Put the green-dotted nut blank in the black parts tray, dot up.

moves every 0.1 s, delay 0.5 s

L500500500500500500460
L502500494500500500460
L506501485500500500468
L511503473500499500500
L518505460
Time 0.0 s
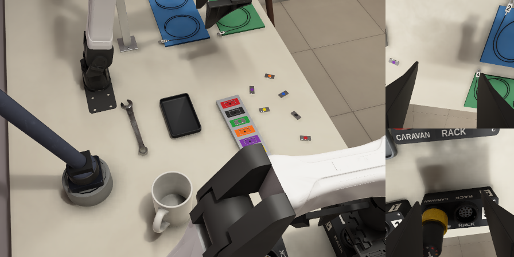C553 R557674315499600500473499596075 L504663452500600499472501596075

L524508454501498500500
L528509452
L528512451
L527515450500498499500
L525519451
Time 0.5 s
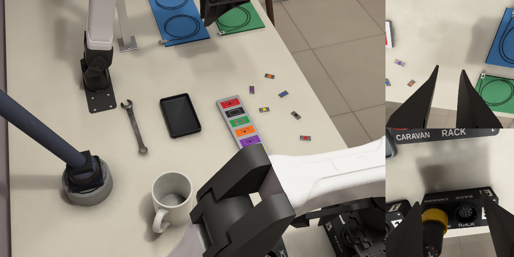C553 R557674315499600500473499596075 L507664445499600499472501596028

L523523452
L522527454501499500500
L521531457501498500500
L519535462
L515539469
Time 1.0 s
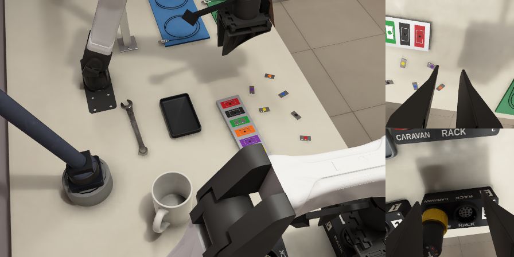C553 R557674315499600500473499596075 L517669424500600499470501595028

L512538476501499499500
L508534484
L503527491
hold
hold
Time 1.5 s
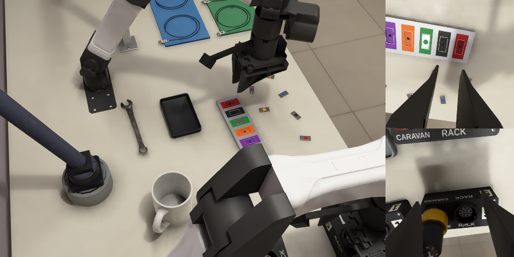C553 R557674315499600500473499596075 L525682406500600499468501595028

L498508500
hold
L498506498501499501500
L497504495501498499500
L496506493500498498500
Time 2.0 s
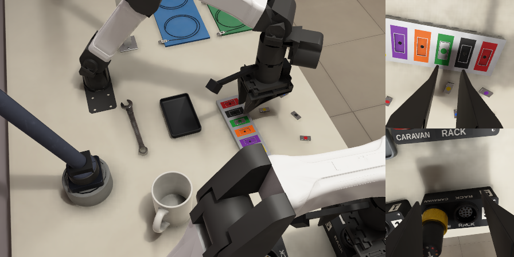C553 R557674315499600500473499596075 L528690402502600499467502595028

L495509492500498498500
L496512493501498499500
L498517494501499500500
L498519497501499501500
L498520500
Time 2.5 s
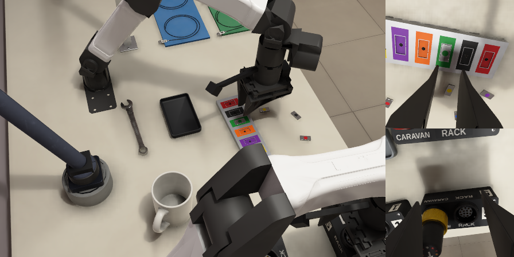C553 R557674315499600500473499596075 L527692401501600499466502594028

L496519501
hold
hold
L496512502501500502472
hold
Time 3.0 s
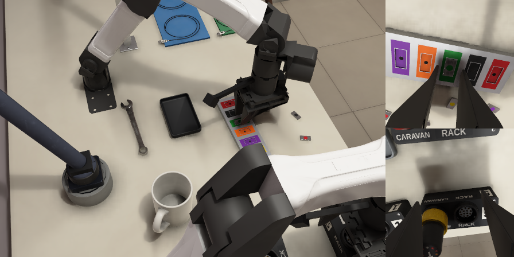C553 R557674315499600500473499596075 L526697399502600499465502594028

hold
hold
L496511501
L497507500501500501500
L498503500500500500500
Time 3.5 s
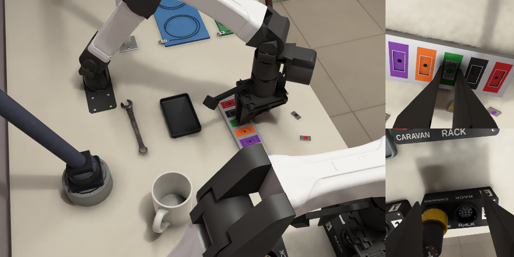C553 R557674315499600500473499596075 L526698399503600498465502594012

L499501499
L499500499
L499499500
L499498500
L499497499
L499495499
L500493500
L500489499
L501482498
L502477499
L502480499
hold
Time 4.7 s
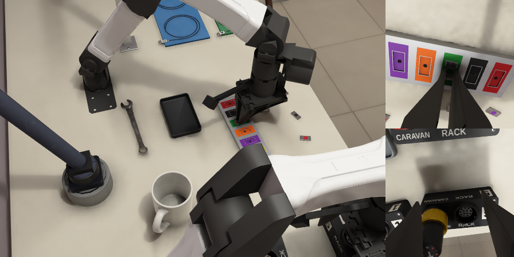C553 R557674315499600500473499596075 L526697399502600498465502594011

hold
hold
L491489500
L478487502
L461487505
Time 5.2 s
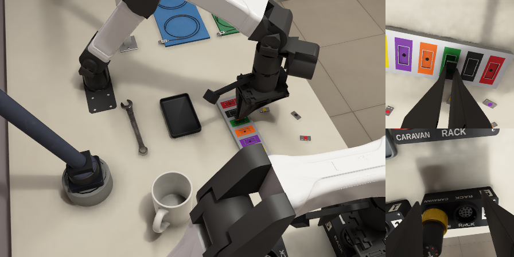C553 R557674315499600500473499596075 L526693399501600499465501594011

L449491507
L442497510
L441503511
L444510509
L450515507
L463519504
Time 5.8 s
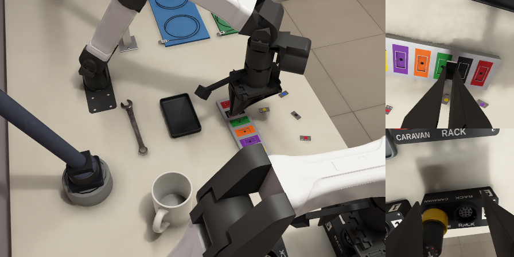C553 R557674315499600500473499596075 L518689400502600498465502594011

L475521503
L487520501
L493518501
L497514500
L499513500
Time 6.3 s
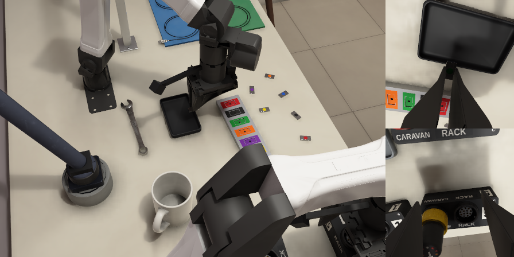C553 R557674315499600500473499596075 L495692404502600498465502594011

hold
hold
L499505500500500500510
L499501499500500500513
L498498499
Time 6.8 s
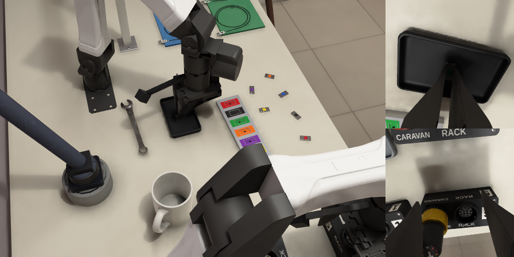C553 R557674315499600500473499596075 L490699404502600498465503594011

L499492500500500500521
L500477499
L502461498500500499531
L504451496
L503453496
